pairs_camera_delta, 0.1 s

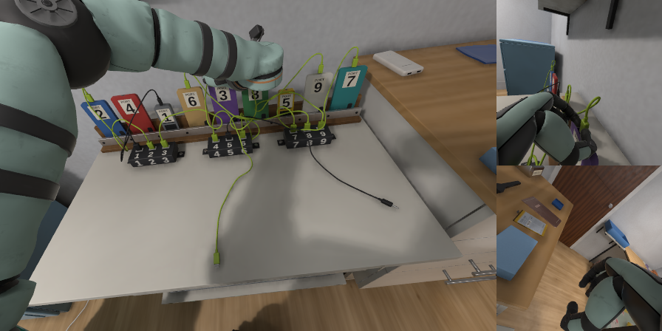R 411 36 215, 8 64 76, 96 16 -24, 15, tips 14 20 91, 14 59 92, 6 36 62. L -77 -228 548, -3 -22 97, 100 -9 1, 3, tips 19 -27 90, 16 -47 91, 5 -38 53. Base. Head 16 33. Camera 436, -8 -64 -76

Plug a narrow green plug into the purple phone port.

R: position x=+0 y=+0 z=+0 grip=+1 thumb thumb_x=+1 thumb_y=+0 thumb_z=+0 index index_x=+0 index_y=+0 index_z=+0 middle middle_x=+0 middle_y=+0 middle_z=+0 | L: position x=+0 y=+2 z=+3 rotation rx=+0.0 ry=+0.0 rz=-0.1 grip=+2 thumb thumb_x=+0 thumb_y=+2 thumb_z=+0 index index_x=+0 index_y=-2 index_z=+0 middle middle_x=+0 middle_y=+0 middle_z=+0 | base forward=+0 left=+0 turn_left=+0.0 | head pan=-0.1 tilt=+0.0
